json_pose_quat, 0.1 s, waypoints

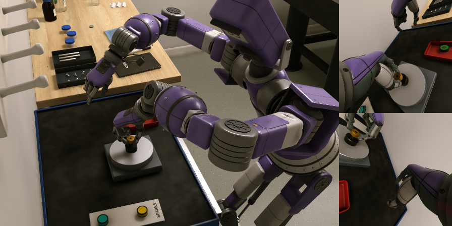R 563 -245 124, 29 -18 -94, 75 65 10, 35, tips 16 12 124, 15 81 125, 6 43 74, -10 40 66. L 498 -32 96, 0 1 -100, -84 55 0, 18, tips 16 -29 124, 24 -63 125, 6 -60 125, -10 -43 56. Base. Camera 665 862 888, -25 -75 -61, -95 32 -1
{"right": {"position": [0.563, -0.245, 0.124], "rotation": [0.173, 0.415, 0.893, -0.023], "gripper": 0.035, "thumb": [0.016, 0.012, 0.124], "index": [0.015, 0.081, 0.125], "middle": [0.006, 0.043, 0.074], "ring": [-0.010, 0.040, 0.066]}, "left": {"position": [0.498, -0.032, 0.096], "rotation": [0.001, -0.475, 0.880, 0.003], "gripper": 0.018, "thumb": [0.016, -0.029, 0.124], "index": [0.024, -0.063, 0.125], "middle": [0.006, -0.060, 0.125], "ring": [-0.010, -0.043, 0.056]}, "base": [0.000, 0.000, 0.000]}

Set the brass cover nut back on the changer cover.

{"right": {"position": [0.563, -0.246, 0.125], "rotation": [0.174, 0.413, 0.894, -0.021], "gripper": 0.036, "ring": [-0.010, 0.041, 0.065]}, "left": {"position": [0.500, -0.033, 0.094], "rotation": [0.000, -0.285, 0.958, 0.002], "gripper": 0.003, "thumb": [0.018, -0.044, 0.120], "index": [0.022, -0.052, 0.121], "middle": [0.006, -0.059, 0.125]}}
